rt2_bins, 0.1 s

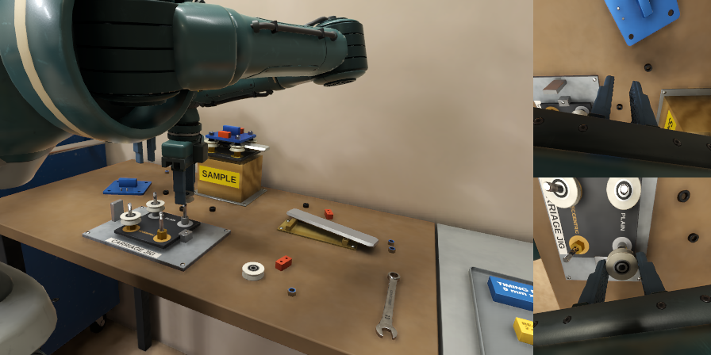R 344 -59 90, 0 0 -100, 97 25 0, 39. L 446 141 116, -1 -1 -100, 97 -25 0, 23. Base. Camera -208 -482 365, 87 38 -32, 41 -91 6

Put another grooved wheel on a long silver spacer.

0 128 128 126 128 128 128 255 128 128 128 128 128 128 203 128 128 128
